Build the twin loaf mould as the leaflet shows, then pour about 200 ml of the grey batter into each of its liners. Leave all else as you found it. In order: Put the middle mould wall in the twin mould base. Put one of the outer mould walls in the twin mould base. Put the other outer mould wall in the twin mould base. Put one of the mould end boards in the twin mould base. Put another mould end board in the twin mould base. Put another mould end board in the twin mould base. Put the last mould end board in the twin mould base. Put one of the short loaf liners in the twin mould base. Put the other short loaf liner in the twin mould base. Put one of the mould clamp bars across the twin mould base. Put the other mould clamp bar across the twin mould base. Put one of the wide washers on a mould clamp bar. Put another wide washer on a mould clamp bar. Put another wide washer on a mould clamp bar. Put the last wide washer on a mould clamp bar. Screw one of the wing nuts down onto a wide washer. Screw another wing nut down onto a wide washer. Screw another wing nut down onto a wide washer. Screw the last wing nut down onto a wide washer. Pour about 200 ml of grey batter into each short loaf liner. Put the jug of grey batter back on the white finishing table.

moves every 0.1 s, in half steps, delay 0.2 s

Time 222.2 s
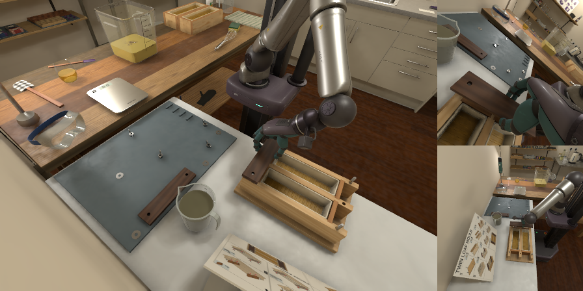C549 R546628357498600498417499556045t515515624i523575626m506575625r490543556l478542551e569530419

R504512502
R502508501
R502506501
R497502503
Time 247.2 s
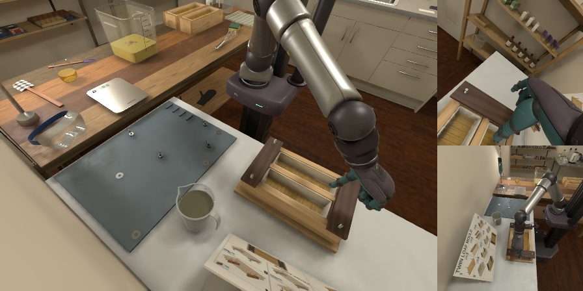C549 R594620314501600500582499443062t516492624i515595625m506544574r490541566l479539560e537539405

R357502531500530500500i501489487
R352502533500530500500t499501497i501491494
R349502535500530500500t500506493i500498499
R346502536500530500500t500511484i500497500
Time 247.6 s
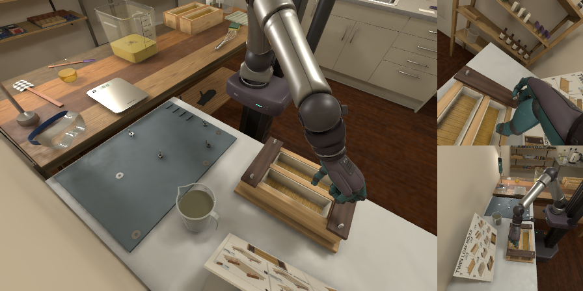C549 R577620318502600500574499433041t516504625i516577609m506544574r490541566l479539560e530534412

R347502534500532500500t500511484
R347502534499532502500t500509489
R349502535501530503500t500501500i500499500
R348502536501530503500t500502500i501496499m500500499r500500499l500500499
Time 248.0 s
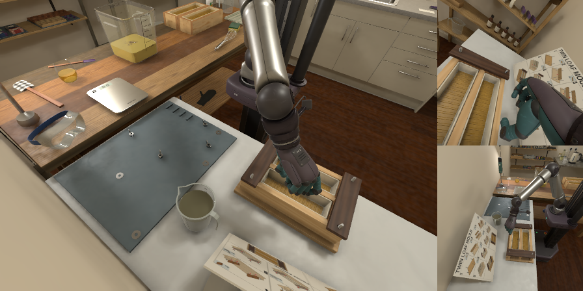C549 R550621323502600499560498420026t516516609i517572608m506544574r490541566l479539560e522530424

R347502534500530500500t500501499i500499500m499500500r500500501l501500500
R346502536500532500500t501505497i501497499m500500499r500500499l500500499
R347502534500532500500i499502501m500500501r500500501l500500501
R349502535500530500500i500499500m501500500r500500499l500500499
